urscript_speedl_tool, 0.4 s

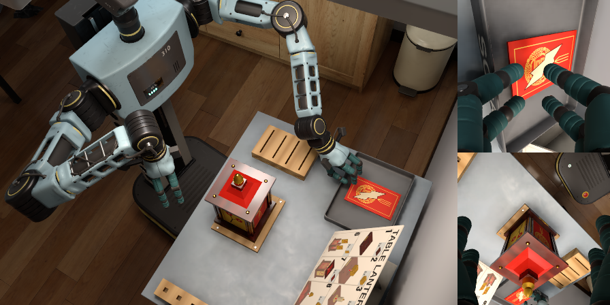R -262 990 506, 0 100 0, -25 0 97, 112, tips 19 -66 131, 19 66 131, -19 66 131, -19 -66 131. L 230 1250 616, 56 77 -32, 66 -64 -39, 17, tips 19 17 131, 19 -17 131, -19 -17 131, -19 17 131. Base. Camera 1317, -10 86 50, 99 11 0

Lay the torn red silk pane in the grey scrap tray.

speedl(in_tool([-0.001, 0.000, 0.000, 0.00, 0.00, 0.00]), a=5) # right
rq_move(0) # right
set_thumb([0.000, 0.000, 0.000]) # right
set_index([0.000, 0.000, 0.000]) # right
set_middle([0.000, 0.000, 0.000]) # right
set_ring([0.000, 0.000, 0.000]) # right
speedl(in_tool([-0.001, -0.006, -0.010, 0.00, 0.00, 0.00]), a=5) # left
rq_move(215) # left
set_thumb([0.000, 0.000, 0.000]) # left
set_index([0.000, 0.000, 0.000]) # left
set_middle([0.000, 0.000, 0.000]) # left
set_ring([0.000, 0.000, 0.000]) # left
set_base([0.000, 0.000, 0.000])
